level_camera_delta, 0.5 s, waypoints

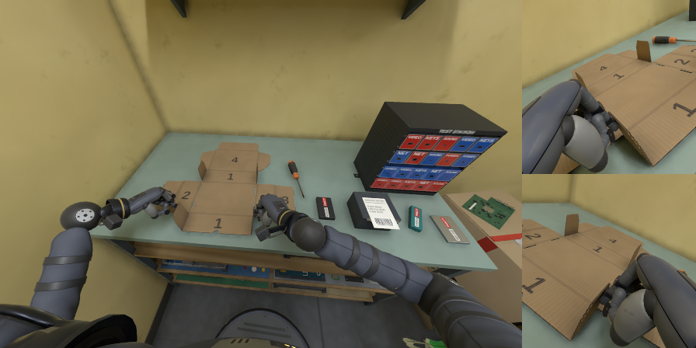R -13 506 306, -44 88 19, -19 -30 93, 0, tips 21 44 81, 17 49 125, 6 44 74, -10 40 66, -22 39 59. L -290 506 328, 47 87 12, -35 31 -89, 0, tips 21 -44 81, 17 -48 124, 6 -43 74, -10 -40 66, -22 -39 59. Base. Head 7 46. Camera 572, 0 72 70, 100 0 0

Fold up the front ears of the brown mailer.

R437519504500500496500t500501499i500500500m500500500r500500500l500500500 L562519495500499504500t500500500i500500500m500500500r500500500l500500500 B500500500 E503499
